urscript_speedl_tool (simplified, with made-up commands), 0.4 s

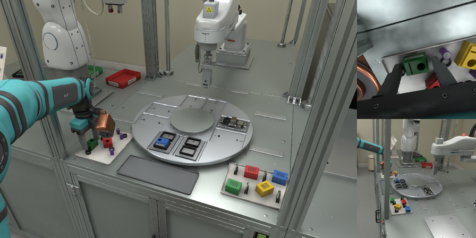R -338 619 806, 0 100 0, 37 0 93, 58. Base. Camera 647, 0 54 84, 100 0 0

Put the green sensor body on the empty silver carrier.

speedl(in_tool([-0.003, 0.001, -0.025, 0.00, 0.00, 0.00]), a=5)
rq_move(181)
set_base([0.000, 0.000, 0.000])
